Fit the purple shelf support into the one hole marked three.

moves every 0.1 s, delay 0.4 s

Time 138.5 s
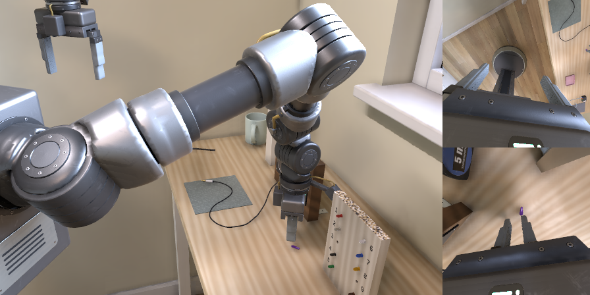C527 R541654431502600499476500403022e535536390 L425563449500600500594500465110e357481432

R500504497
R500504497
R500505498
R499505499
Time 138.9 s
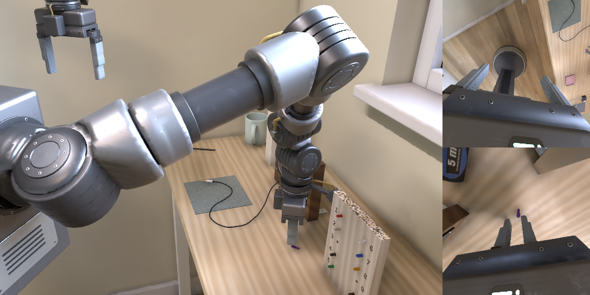C527 R541655429502600499476500403022e536537389 L425563449500600500594500465110e357481432

R499504500
R499503500
R499502500
R499502501
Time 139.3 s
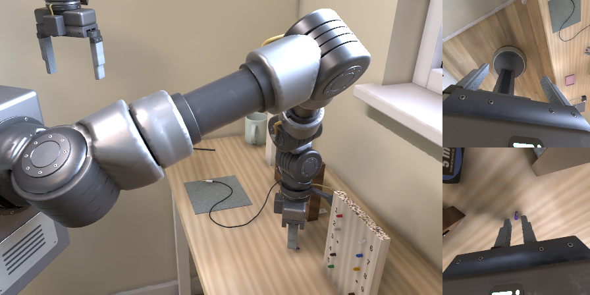C527 R541657428502600499477500403022e537538389 L425563449500600500594500465110e357481432

R499502501
R499502501
R499502501
R499502500
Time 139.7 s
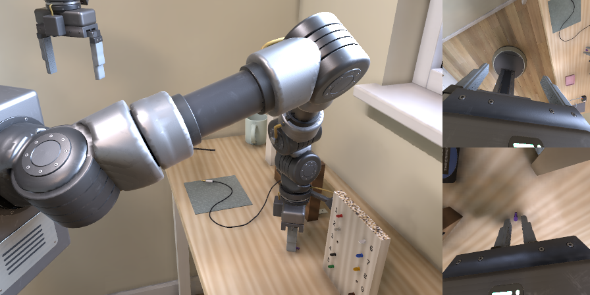C527 R541658428502600499477500403022e537539389 L425563449500600500594500465110e357481432

R499503500
R499503500
R500500500
hold
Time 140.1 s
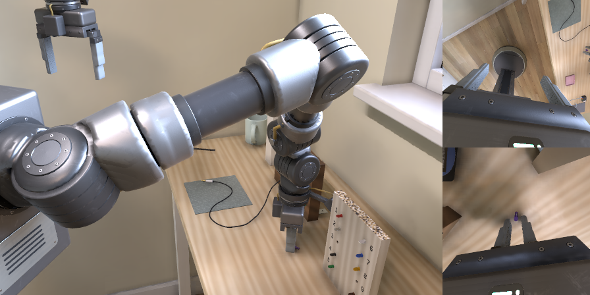C527 R541659428502600499477500403022e537540390 L425563449500600500594500465110e357481432

hold
hold
hold
hold
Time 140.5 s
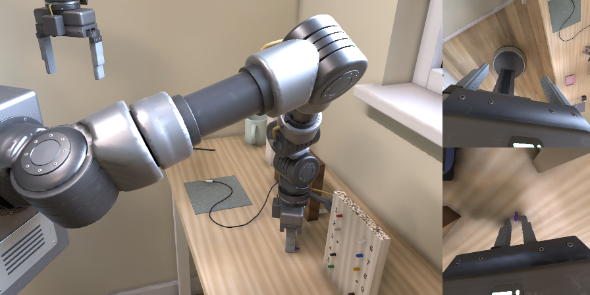C527 R540660428502600499477500403022e537540391 L425563449500600500594500465110e357481432

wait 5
R500500499500500500494
R500499498
hold
R500500500
hold
R500500500500500500484
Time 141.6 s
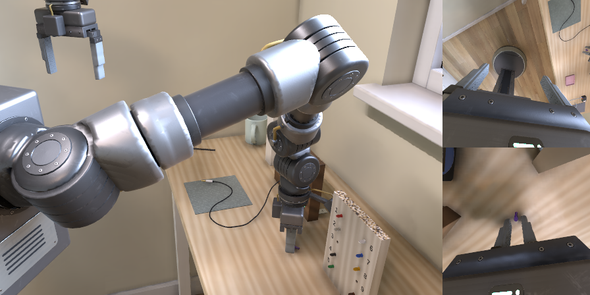C527 R540660428502600500477500403017e537540390 L425563449500600500594500465110e357481432

R500500500
hold
hold
R499499500
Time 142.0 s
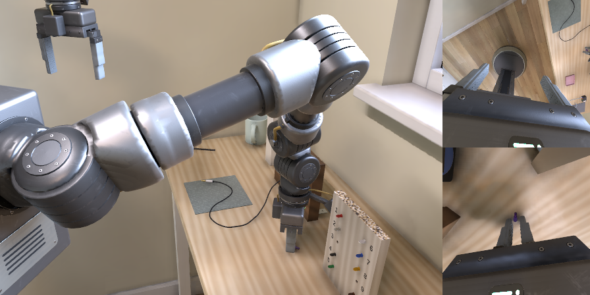C527 R541660428502600500477500403016e537540390 L425563449500600500594500465110e357481432

R496496499500499500500
R492492497500496499500
R491488494499491495500
R491486491498487490500
R493483487499483486500e492482502
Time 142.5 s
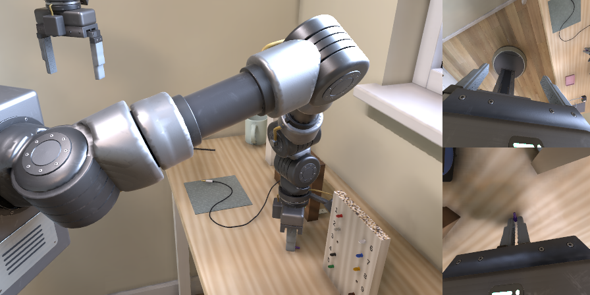C527 R540660428502600500477500403007e537540390 L425563449500600500594500465110e357481432

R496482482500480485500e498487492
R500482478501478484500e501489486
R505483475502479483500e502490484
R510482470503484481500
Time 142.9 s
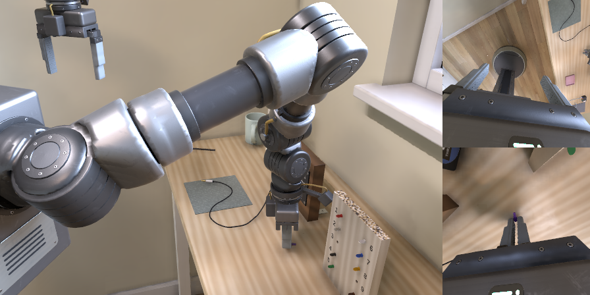C527 R538656426507600499486500401007e535535390 L425563449500600500594500465110e357481432

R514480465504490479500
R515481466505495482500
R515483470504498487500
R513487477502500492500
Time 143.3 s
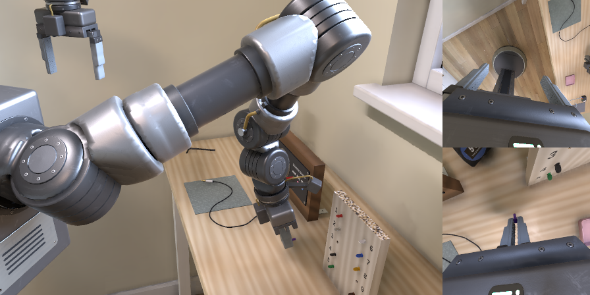C527 R537649418529596505516501401007e535529385 L425563449500600500594500465110e357481433

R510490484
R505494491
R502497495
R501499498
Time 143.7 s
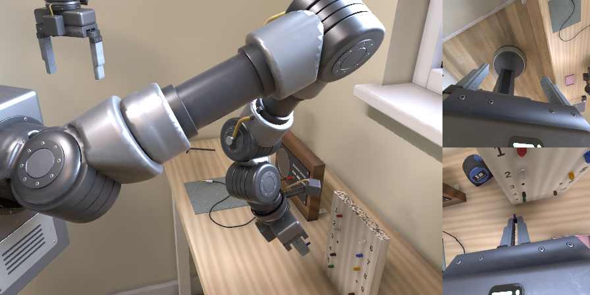C527 R543640403552584517529501404007e536527377 L425563449500600500594500465110e357481433

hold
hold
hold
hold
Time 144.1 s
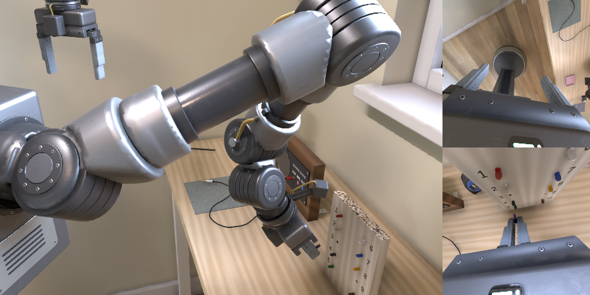C527 R546637398555582517529500404007e537526371 L425563449500600500594500465110e357481433

R503499501498500504500
R507498502497500509500
R509498503496501514500
R510498504495500517500
R509498505495500519500
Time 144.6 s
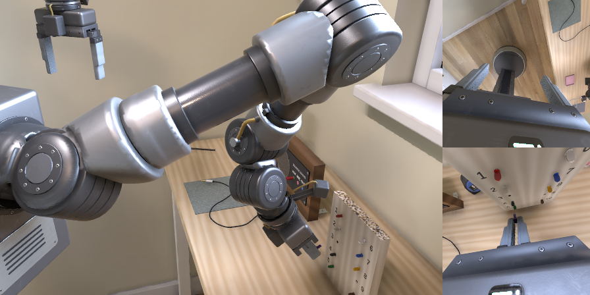C527 R546637398555582517529500404007e537526370 L425563449500600500594500465110e357481433

R507498505495500518500
R506498503496500514500
R505499502497500509500
R504500501499500505500
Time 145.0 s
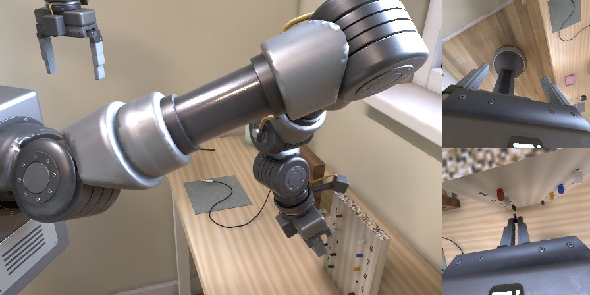C527 R549636399539591511529499404007e539526355 L425562449500600500594500465110e357481433

R504500501
R503499501
R502499501
R502500501
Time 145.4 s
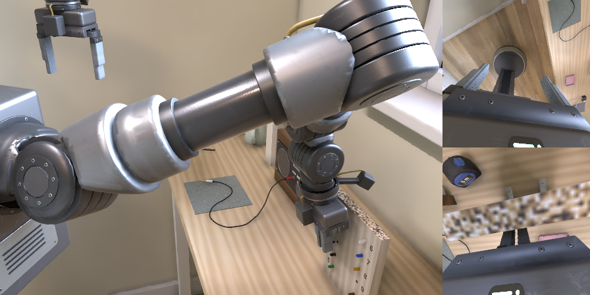C527 R552636401520598506529500404007e539527350 L425563449500600500594500465110e357481433

R502500500
R503500501
R504499501500500499500
R505498501500500498500
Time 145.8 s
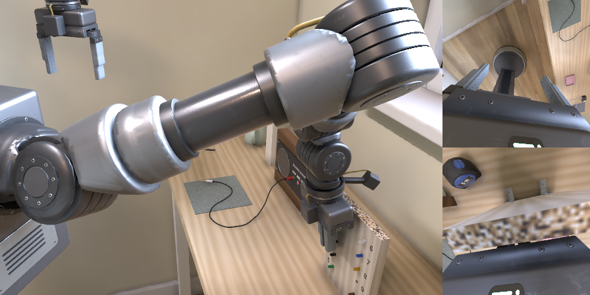C527 R553636401518598506529501404007e539527350 L425563449500600500594500465110e357481432

R504497501501500496500
R505497501502500494500
R504497501502500493500
R504497501
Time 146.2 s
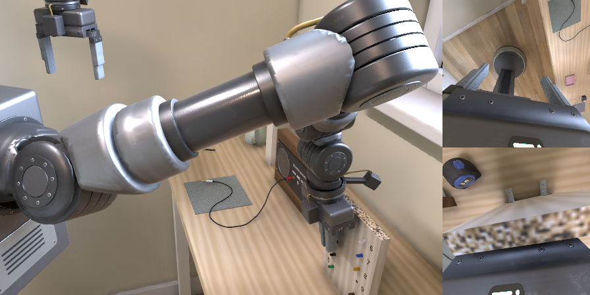C527 R554636401518598506529500404007e539527350 L425562449500600500594500465110e357481432

R503497501501500497500
hold
hold
R504498501502501494500
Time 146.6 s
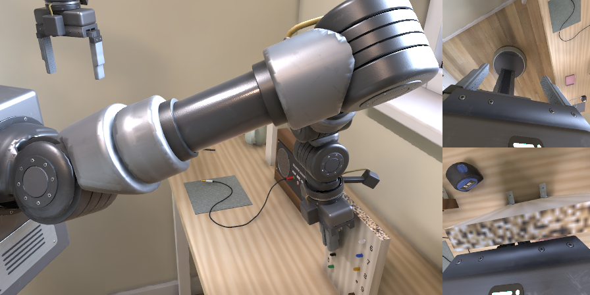C527 R555635401523597507529500404007e539527350 L425562449500600500594500465110e357481432

R505498501503501489500
R505498501503500487500
R506498501503500489500
R506499501502500495500
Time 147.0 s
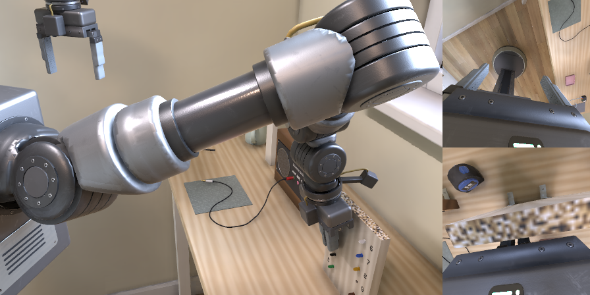C527 R555635401524597508530500404007e539527350 L425562449500600500594500465110e357481432

R506499502500500500500
R507499502
hold
hold
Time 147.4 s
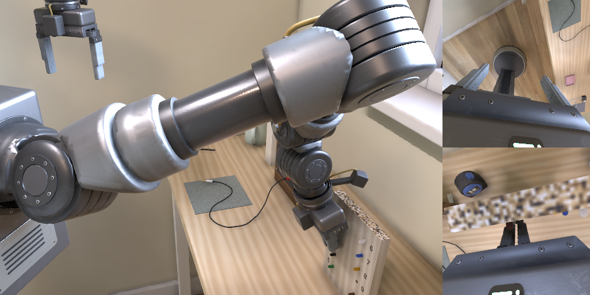C527 R555635401537592511529500404007e539527352 L425563449500600500594500465110e357481432

hold
hold
R505499501501501495500
R503499500503501492500
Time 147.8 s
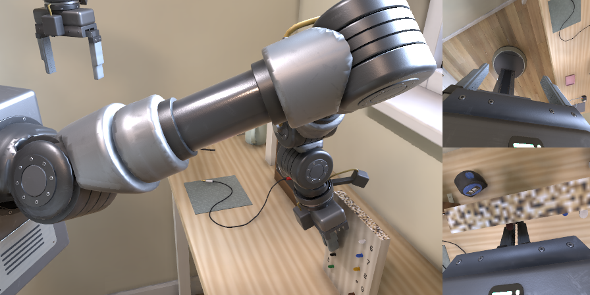C527 R555635401535593511530500405007e539527351 L424562449500600500594500465110e357481432

R503499500503500491500
R502499500503500491500
R502498500
hold
R503499501499500503500
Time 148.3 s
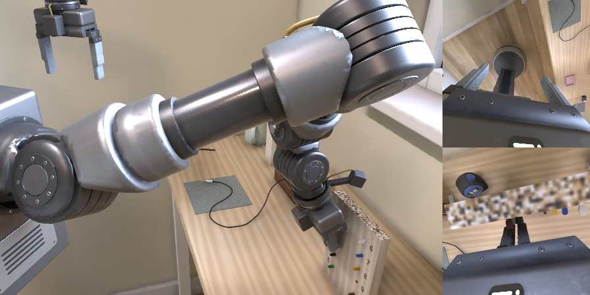C527 R555635401540591512529500404007e539527352 L425563449500600500594500465110e357481432

R504499501498500507500
R505500501497501508500
R506500501498501506500
R507500501499500503500
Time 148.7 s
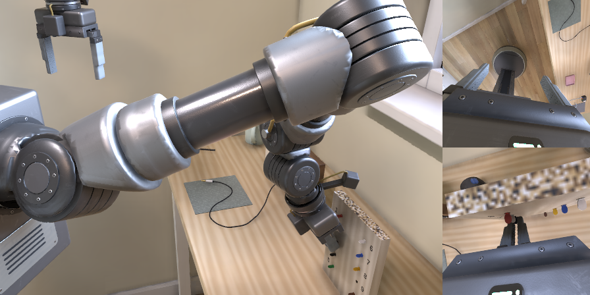C527 R555635401546588514529500404007e540527354 L425563450500600500594500465110e357481433

hold
hold
R504500501500500499500
R502500500500500500510
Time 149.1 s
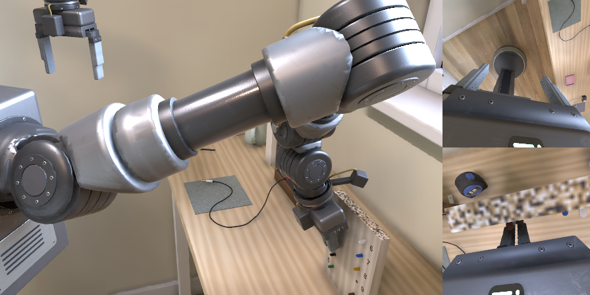C527 R555635401536593511529500404007e539527351 L424562449500600500594500465110e357481432

R501500500500500500507
hold
hold
hold
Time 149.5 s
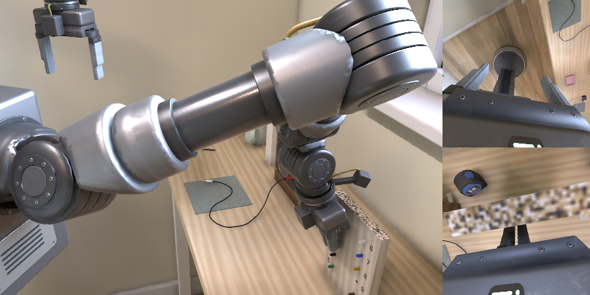C527 R555635401534594511530500405007e539527350 L424562449500600500594500465110e357481432

R498499499500501501500
R497499499499502502500
hold
R499499500
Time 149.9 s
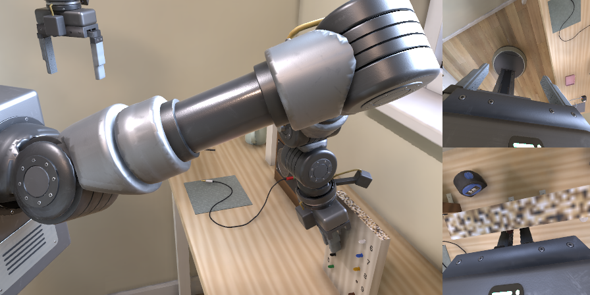C527 R556635401533594511530500404014e539527350 L425563449500600500594500465110e357481433

hold
R499500500500500500486
hold
hold
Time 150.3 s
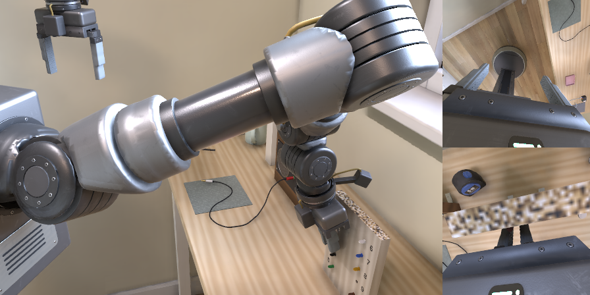C527 R555635401532594509528500404014e539527351 L425563449500600500594500465110e357481433

hold
R501500500
R502500500
R503500501
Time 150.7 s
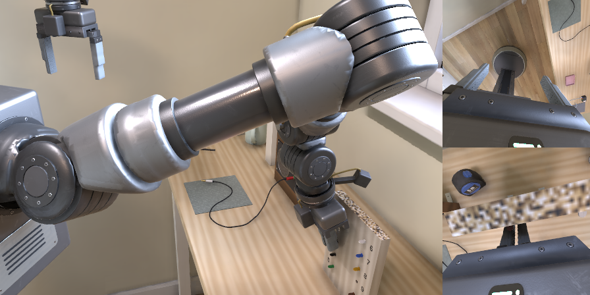C527 R555635401532594509528500404007e539527351 L425563449500600500594500465110e357481432

R505500501
hold
R506500501
R506500501
hold
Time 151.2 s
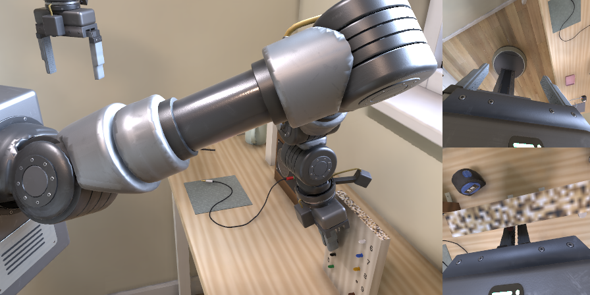C527 R555635401531594509528500404007e539527351 L425562449500600500594500465110e357481432

hold
hold
R502500500
R501500500
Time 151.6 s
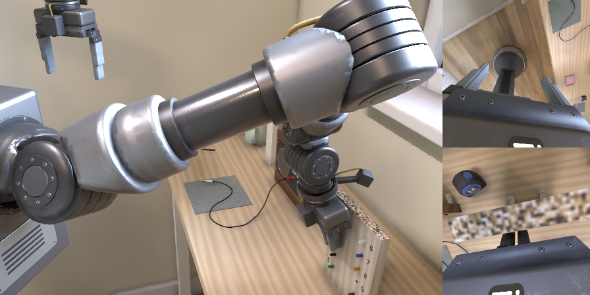C527 R556635402531594509528500404007e539527351 L425563449500600500594500465110e357481432

hold
R500500500
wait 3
R502500500
R504500501
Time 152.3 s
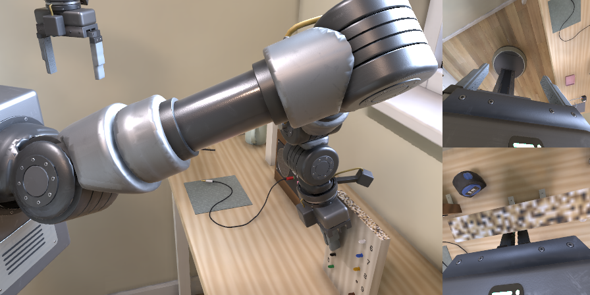C527 R556635402532594509528500404007e539527351 L425563449500600500594500465110e357481432

hold
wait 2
R503500500500500499515
R502500500
hold
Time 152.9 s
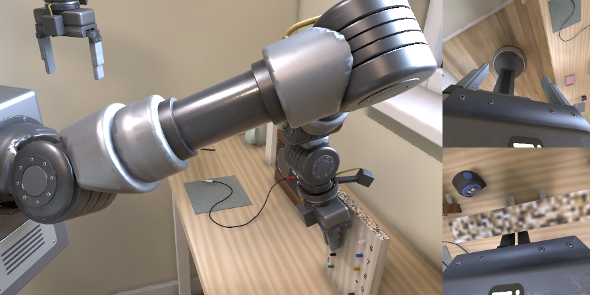C527 R556635402531595509528500404007e539527351 L424562449500600500594500465110e357481432

hold
R502500498
R498500497
R491500495
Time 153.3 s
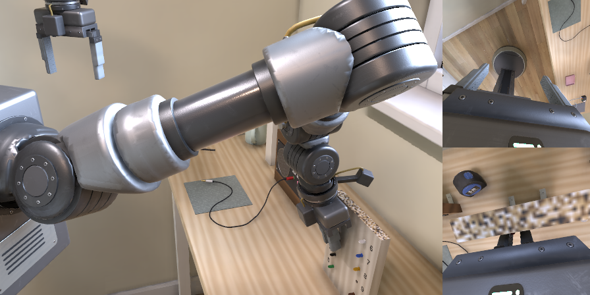C527 R555635402531594510528500404020e539527351 L425563450500600500594500465110e357481432

R481498494501500497500
R474495493502500495500
R473493493502500494500
R476492493501500495500
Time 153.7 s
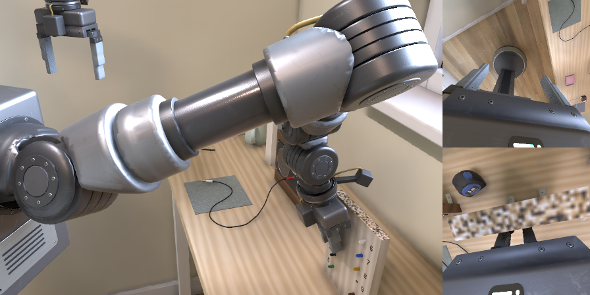C527 R555635401532594509528500404022e539527351 L425563449500600500594500465110e357481432

R482495495501500497500
R489497497500500498500
R496499498500500499500
R499499499
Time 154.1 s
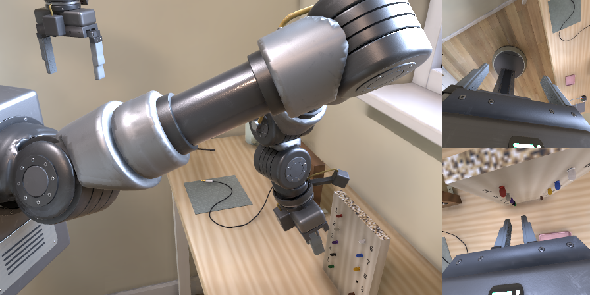C527 R545633398538592512528500404022e538524353 L425562449500600500594500465110e357481432

hold
hold
hold
hold
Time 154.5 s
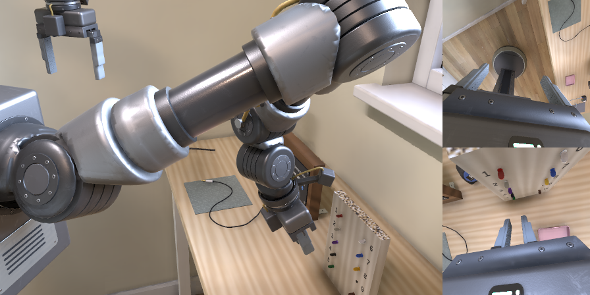C527 R541632397541591512528500404022e536521357 L425563449500600500594500465110e357481432

hold
hold
hold
hold
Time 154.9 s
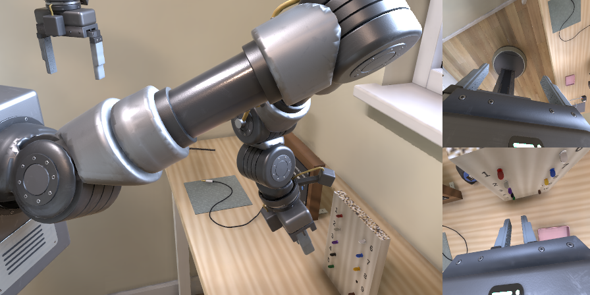C527 R541632397541591512528500404022e536521357 L425563449500600500594500465110e357481432

hold
hold
hold
hold
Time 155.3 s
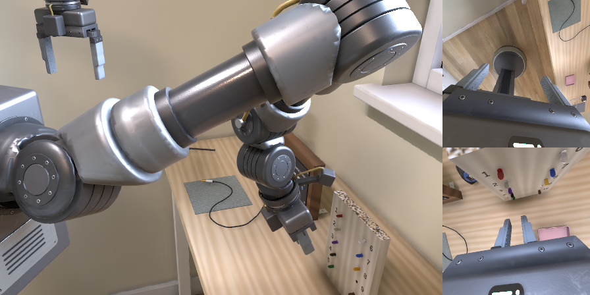C527 R541632397540591512528500404022e536521357 L425563449500600500594500465110e357481433

done
